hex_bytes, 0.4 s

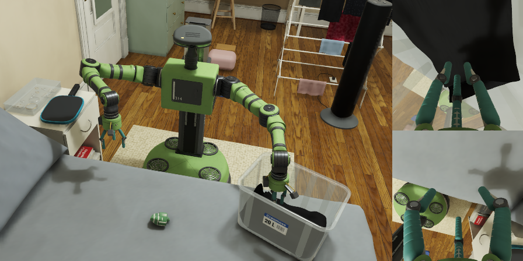R -317 1048 1310, 3 99 -14, -77 -7 -64, 89. L 411 1114 1058, 12 99 -4, -52 3 -85, 29. Camera 1222, 4 58 81, 100 -6 0

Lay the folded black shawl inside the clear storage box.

8008008008008008002178378008977B480FBA4D1C
